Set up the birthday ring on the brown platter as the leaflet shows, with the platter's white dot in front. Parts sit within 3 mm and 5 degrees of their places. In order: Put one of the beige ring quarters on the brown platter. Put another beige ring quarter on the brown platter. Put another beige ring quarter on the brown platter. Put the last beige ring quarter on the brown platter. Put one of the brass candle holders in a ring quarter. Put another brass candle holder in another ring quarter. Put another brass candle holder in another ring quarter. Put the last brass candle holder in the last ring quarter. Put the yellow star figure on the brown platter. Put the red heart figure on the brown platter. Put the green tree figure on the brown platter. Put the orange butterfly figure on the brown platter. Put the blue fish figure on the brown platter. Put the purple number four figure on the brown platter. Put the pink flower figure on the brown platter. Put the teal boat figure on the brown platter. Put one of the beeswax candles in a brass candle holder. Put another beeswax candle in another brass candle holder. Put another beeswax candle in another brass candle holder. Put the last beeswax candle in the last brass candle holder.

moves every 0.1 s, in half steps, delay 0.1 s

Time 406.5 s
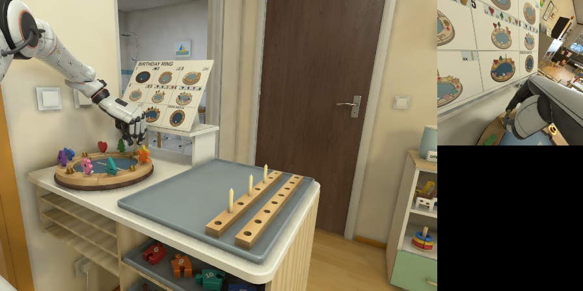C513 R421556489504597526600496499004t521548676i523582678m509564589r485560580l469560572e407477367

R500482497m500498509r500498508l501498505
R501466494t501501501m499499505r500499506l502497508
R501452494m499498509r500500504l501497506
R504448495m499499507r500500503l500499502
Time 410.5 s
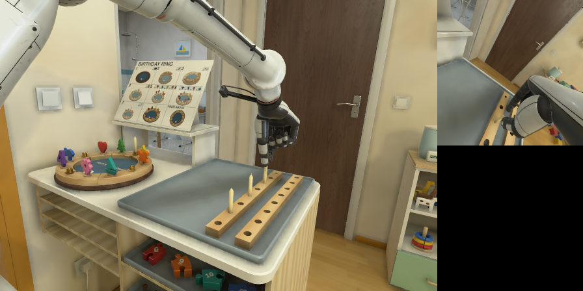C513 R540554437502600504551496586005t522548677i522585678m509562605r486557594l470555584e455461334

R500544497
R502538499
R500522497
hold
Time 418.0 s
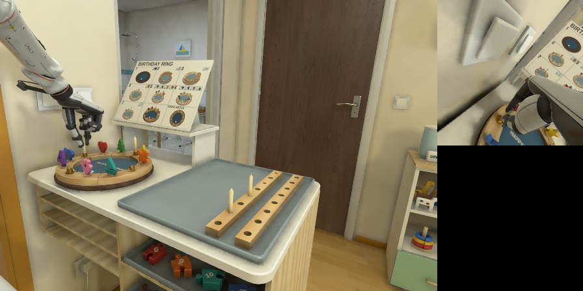C513 R377555478501600504527496596000t521554677i523581678m509564590r486560580l469560572e405461347

Rt500499500i500501500
Rt500498500i499502500
Rt500498500
Rt500497500i499503500
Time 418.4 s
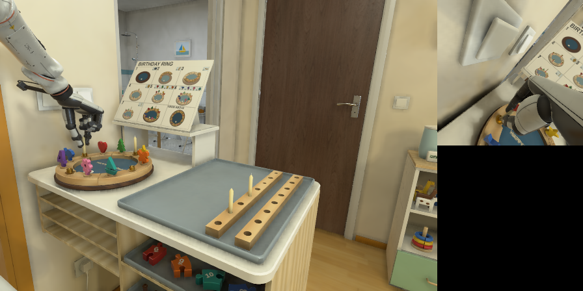C513 R377555478501600504527496596000t521552677i522582679m509564590r486560580l469560572e405461347

Rt500496500i499504500m500500501r500500501l500500501
Ri500503500m500501505r500497504l500499502
Rm500498510r500498509l501497507
Rm500499506r500499506l502495507
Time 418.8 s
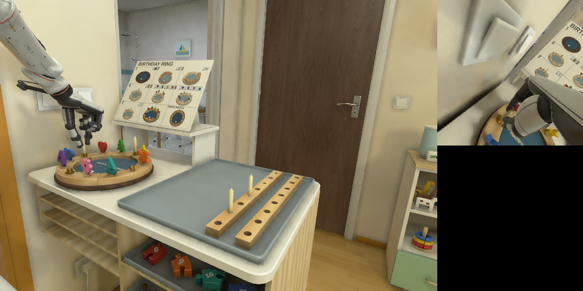C513 R377555478501600504527496596006t521548677i522586679m509564593r486558582l469559574e405461347

R502490499m499498508r500499504l501498507
R500474497m499498506r500500503
R502458496l500501504
R502450496m500500503r500500503
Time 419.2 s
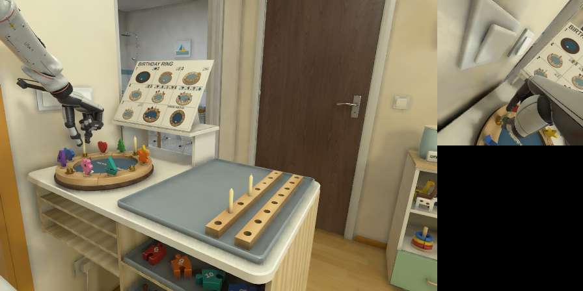C513 R376552479501600504527496596005t521548677i522586679m509561602r486557588l469556581e405460346

R510448493m500501502r500500503
R523450488r500500503
R547460476500502500500l501499501
R573470465500504500500
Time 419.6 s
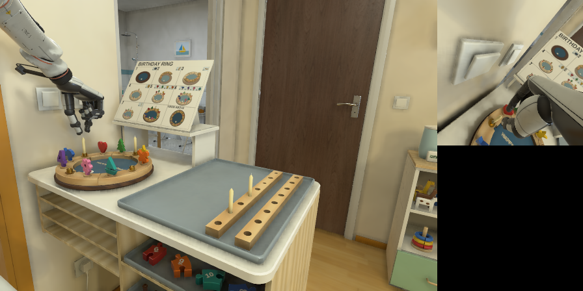C513 R379541478501600504527495596005t521548677i522586679m509561605r486557592l469556584e406458343

R591482459500504500500
R597492457500504500500
R594500457498506501500
R594504457
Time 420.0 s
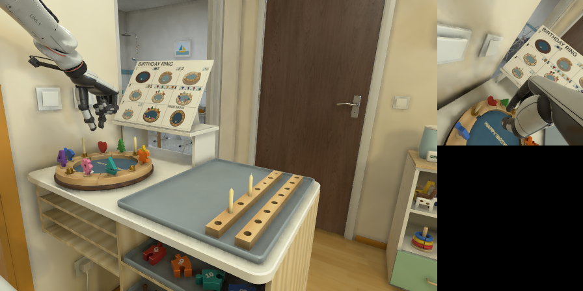C513 R399537468501600505530495595005t521548677i522586679m509562605r486557593l470555585e415451329

R596506455499504498500
R596504455499506498500
R594504457499506498500
R598506454499506498500
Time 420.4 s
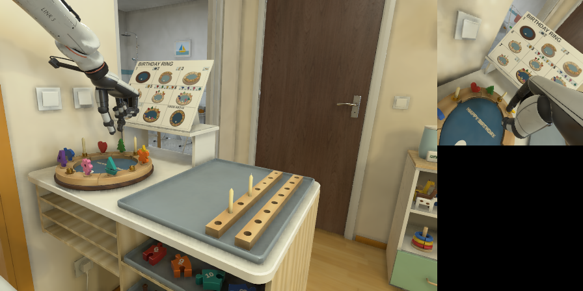C513 R417537460501600505533495594005t521548677i522586679m509562605r486557593l470555585e418449322

R596506455499506498500
R596506455
R596506455499504498500
R594506457499506498500
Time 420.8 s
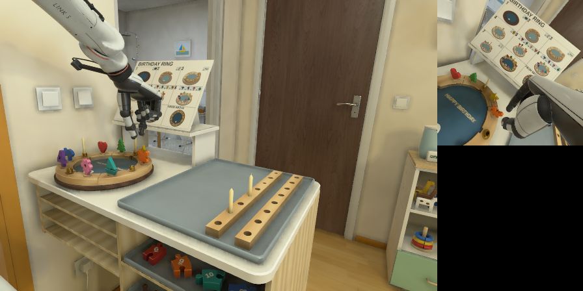C513 R439538451501600505537495593005t521548677i522586679m509562605r486557593l470555585e421448314

R596504455499506498500
R596506455499506498500
R596506455499504498500
R596506455499504498500
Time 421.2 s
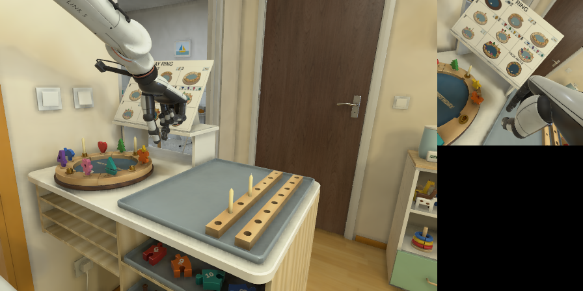C513 R459539441501600505540495591005t521548677i522586679m509562605r486557593l470555585e422447310

R598506454499506498500
R598506454499506498500
R596506455499506498500
R596506455
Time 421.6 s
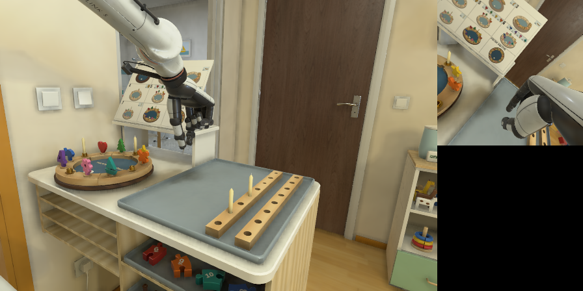C513 R480540432502600505544495590005t521548677i522586679m509562605r486557593l470555585e424447309

R598506454499504498500
R596508455499506498500
R594508457499506498500
R596508455500506500500
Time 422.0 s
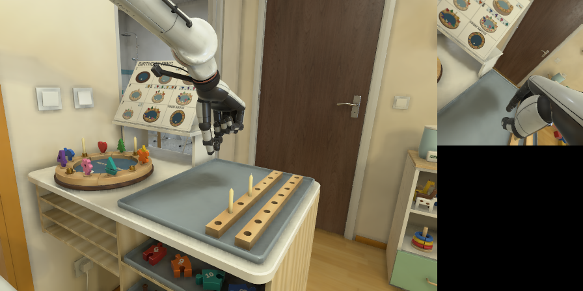C513 R504541422502600504547495588005t521548677i522586679m509562605r486557593l470555585e430448312

R592512456500506500500
R587518460
R568526468499504498500
R539532479
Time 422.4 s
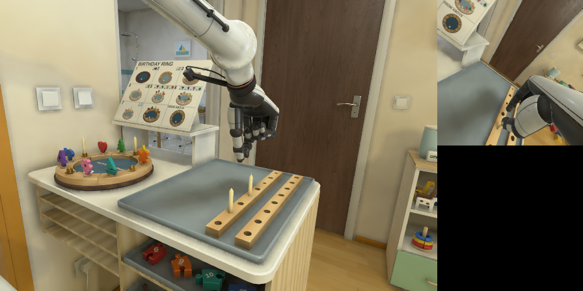C513 R523544413501600504550496587005t521548677i522586679m509562605r486557593l470555585e437450316

R517528490
hold
hold
R500500497
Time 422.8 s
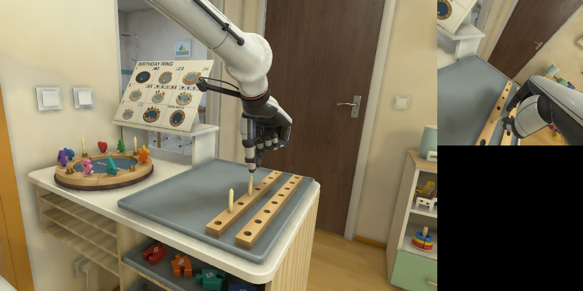C513 R527549411501600504551496586005t521548677i522586679m509562605r486557593l470555585e439450317

hold
hold
hold
R500502497
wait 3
R496520501
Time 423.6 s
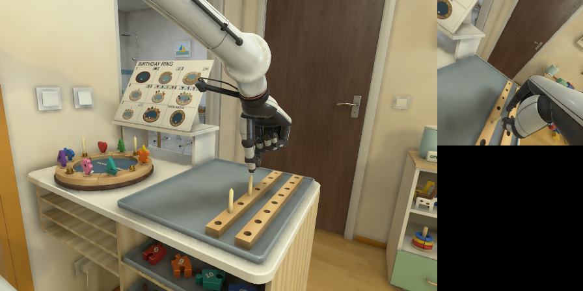C513 R526549411502600504551496586005t521548677i522586679m509562605r486557593l470555585e439450316

R490540503
R491550501
R497546500
R500544497
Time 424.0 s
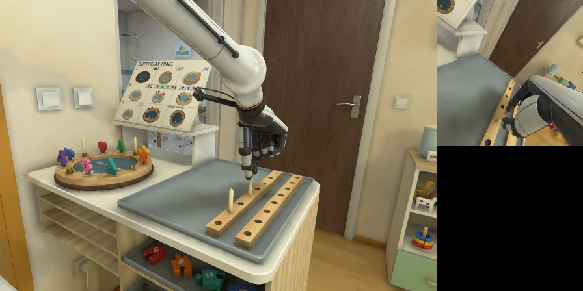C513 R525557412502600504551496586005t521548677i522586679m509562605r486557593l470555585e441451319

R500538497
R500524497
hold
hold
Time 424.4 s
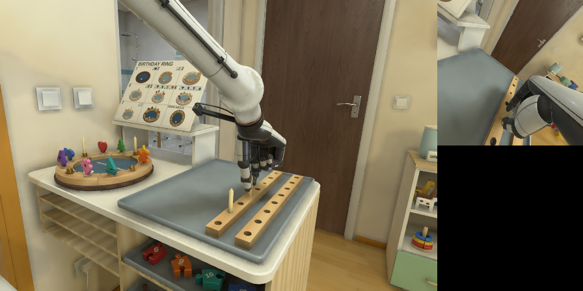C513 R525563412502600504551496586005t521548677i522586679m509562605r486557593l470555585e443452320

hold
Rt500506500i500493500
hold
Ri501493500
Rt500501499i501496499
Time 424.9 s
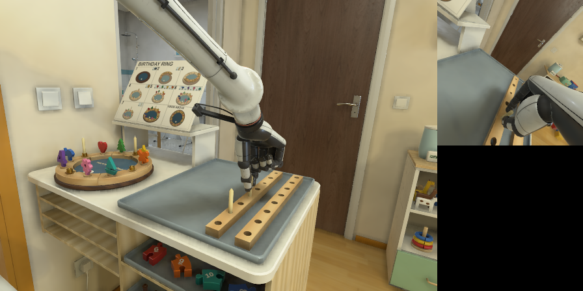C513 R525563412502600504551496586000t521552677i522581679m509562605r486557593l470555585e442452320

Rt500504498i501494498m500500499r500500499l500500499
Rt501509497i501491497m500500495r500500496l501500496
R502496496
R502486496m500500495r500500496l501501496
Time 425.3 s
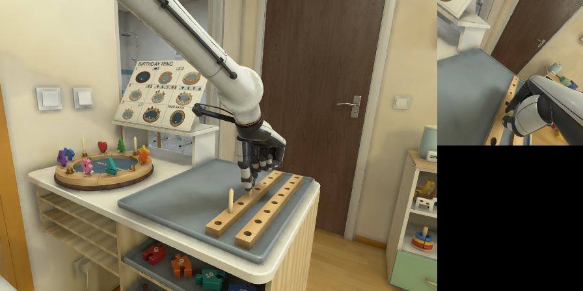C513 R525563412502600504551496586000t521552676i523579679m509562602r486557591l470555582e442452320

R502476496m500500496r500500496l501501496
R500472497t501508498m500500496r500500496
R493466500m500500496r499501496l500501497
R477458506m500500496r499501496l500501497
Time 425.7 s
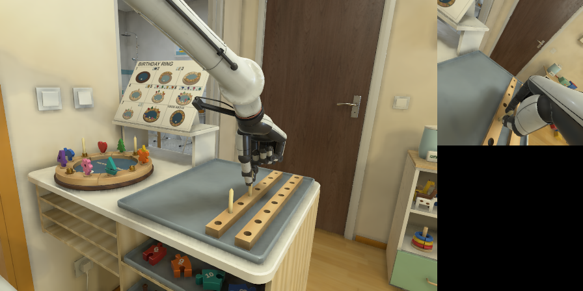C513 R525558412502600504551496586000t521553676i523579679m509562597r486557587l471556578e441451318

R453456514m500500496r499501496l500501497
R426464524m500500496r500501496l500501497
R408474530m500501496l500501497
R403484530
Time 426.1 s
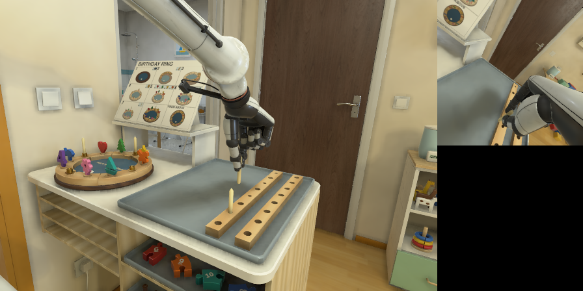C513 R514549416502600504551495586000t521553677i523579679m509562593r486558582l469558574e433449314

R403490533m500501497r499502499l500501499
R401494534
R403496533
R403496533r500502499
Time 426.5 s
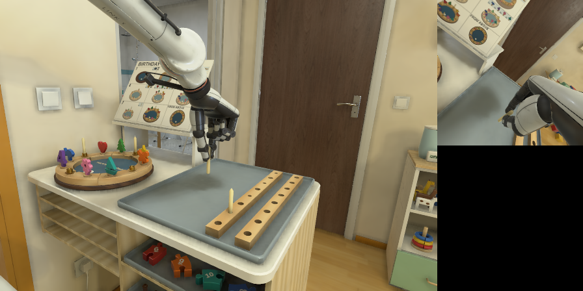C513 R492546424503600504551495586000t521553677i523579679m509564589r485560580l469559573e425447309

R401494534
R402494531
R402496531
R401496534
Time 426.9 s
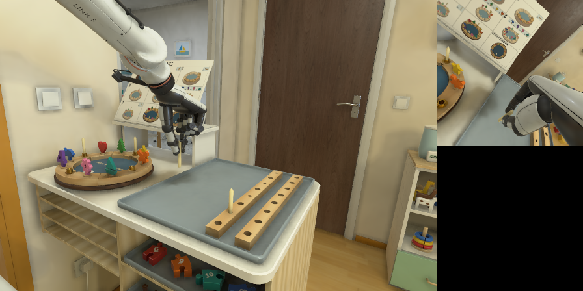C513 R467545433503600503551495586000t521553677i523579679m509564589r486561579l469559572e421447307

R403496533
R401496534
R406502533
R411510530
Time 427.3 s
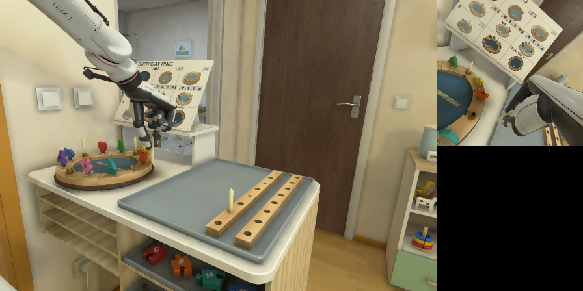C513 R448544440503600503551495586000t521553677i523579679m509564589r486561579l469559572e420447308

R432520522
R462526513
R486526505
R499514498
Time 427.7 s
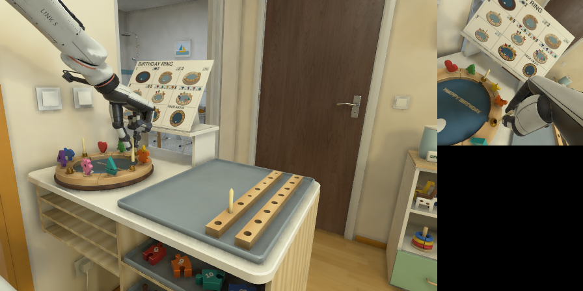C513 R433547445503600503551496586000t521553677i523579679m509564589r486561579l469559572e419448314

hold
hold
hold
R502504499
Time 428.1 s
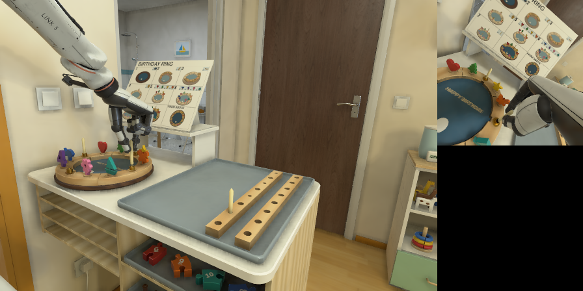C513 R432549445503600504551496586000t521553677i523579679m509564589r486561579l469559572e419448314

R502508499
R502510499
R500510497
R500510497
